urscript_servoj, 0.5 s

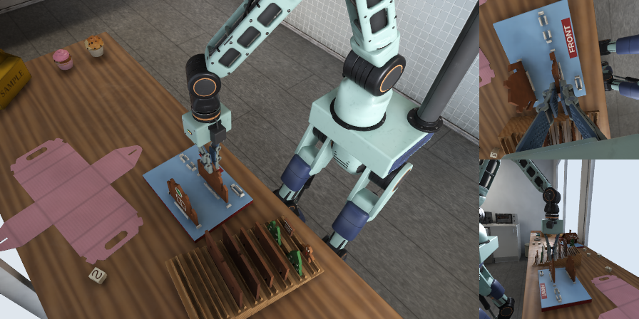R joints 3 22 -20 118 12 42 60, 425 -140 959, 1 1 -100, -100 1 -1, 6. Torso joints 381. Base. Camera 727 341 1690, -40 -48 -78, -77 63 0
servoj([0.0477, 0.3876, -0.3468, 2.0536, 0.2055, 0.7274, 1.0529])
rq_move(243)
set_torso([0.381])
set_base([0.000, 0.000, 0.0000])

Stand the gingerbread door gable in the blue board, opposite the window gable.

servoj([0.0561, 0.4132, -0.3377, 2.0614, 0.2195, 0.6960, 1.0412])
